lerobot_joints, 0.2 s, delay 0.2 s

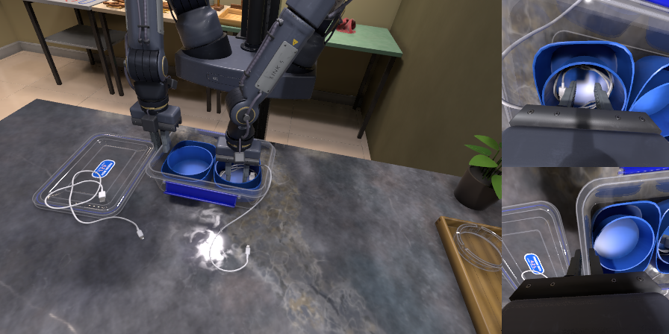R joints -20 55 -21 107 -5 22 11, 439 -150 81, 0 1 -100, 0 100 1, 14. L joints -9 68 5 99 -57 29 -108, 439 61 20, 0 0 -100, 13 -99 0, 34. Torso joints 580. Base. Camera 982 162 560, -74 -9 -67, -19 98 8
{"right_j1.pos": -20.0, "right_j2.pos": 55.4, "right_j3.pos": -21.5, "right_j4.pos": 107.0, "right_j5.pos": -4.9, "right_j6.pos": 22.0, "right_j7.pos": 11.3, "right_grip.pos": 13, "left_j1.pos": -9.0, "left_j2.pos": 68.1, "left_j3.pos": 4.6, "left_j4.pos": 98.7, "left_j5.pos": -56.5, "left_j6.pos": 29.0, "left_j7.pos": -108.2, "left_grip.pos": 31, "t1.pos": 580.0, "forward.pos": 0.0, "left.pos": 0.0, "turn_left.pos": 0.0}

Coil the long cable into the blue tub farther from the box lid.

{"right_j1.pos": -20.3, "right_j2.pos": 55.4, "right_j3.pos": -21.7, "right_j4.pos": 107.0, "right_j5.pos": -4.9, "right_j6.pos": 22.1, "right_j7.pos": 11.6, "right_grip.pos": 0, "left_j1.pos": -17.7, "left_j2.pos": 68.0, "left_j3.pos": -6.0, "left_j4.pos": 99.3, "left_j5.pos": -38.7, "left_j6.pos": 22.5, "left_j7.pos": -67.3, "left_grip.pos": 62, "t1.pos": 579.0, "forward.pos": 0.2, "left.pos": 0.0, "turn_left.pos": 0.0}
